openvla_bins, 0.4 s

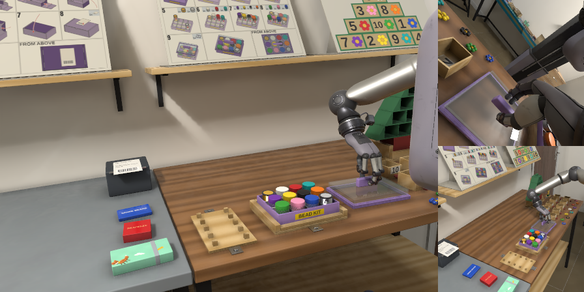R 370 79 850, 7 96 26, 23 24 -94, 28, tips 13 19 105, 20 60 105, 5 60 105, -9 34 55. Base. Camera 367, -7 -96 -26

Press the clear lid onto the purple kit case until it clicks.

128 128 128 128 128 128 66 128 132 128 128 125 128 128 124 128 128 128 128 128 128 128
